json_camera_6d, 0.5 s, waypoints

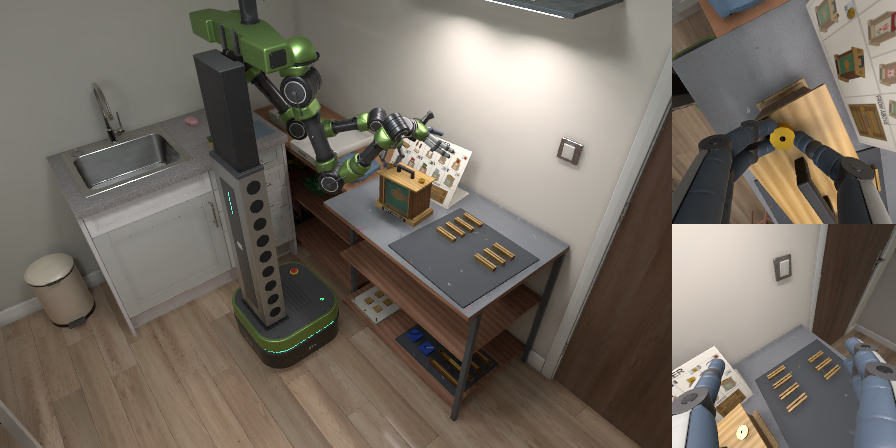R 400 -301 1754, 88 34 32, 4 63 -78, 126, tips 0 -75 146, 12 74 147, -12 74 147. L 246 -265 2103, 2 78 63, 99 -11 10, 16, tips 0 17 145, 12 -16 146, -12 -15 146. Base. Camera 1331, -4 -78 -63
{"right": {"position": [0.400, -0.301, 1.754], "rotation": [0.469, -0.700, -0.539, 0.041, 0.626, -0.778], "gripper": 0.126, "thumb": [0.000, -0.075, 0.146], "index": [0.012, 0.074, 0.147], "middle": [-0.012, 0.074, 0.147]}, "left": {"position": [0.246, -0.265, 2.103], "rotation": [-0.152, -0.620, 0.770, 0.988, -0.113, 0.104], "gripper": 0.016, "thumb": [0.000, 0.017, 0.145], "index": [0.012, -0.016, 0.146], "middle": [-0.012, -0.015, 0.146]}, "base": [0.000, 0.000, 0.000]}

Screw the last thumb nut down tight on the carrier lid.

{"right": {"position": [0.400, -0.302, 1.754], "rotation": [0.468, -0.701, -0.539, 0.041, 0.626, -0.779], "gripper": 0.126, "thumb": [0.000, -0.075, 0.146], "index": [0.012, 0.074, 0.147], "middle": [-0.012, 0.074, 0.147]}, "left": {"position": [0.246, -0.266, 2.102], "rotation": [0.001, -0.631, 0.776, 0.999, -0.027, -0.024], "gripper": 0.001, "thumb": [0.000, 0.001, 0.138], "index": [0.012, -0.004, 0.142], "middle": [-0.012, -0.005, 0.142]}, "base": [0.000, 0.000, 0.000]}
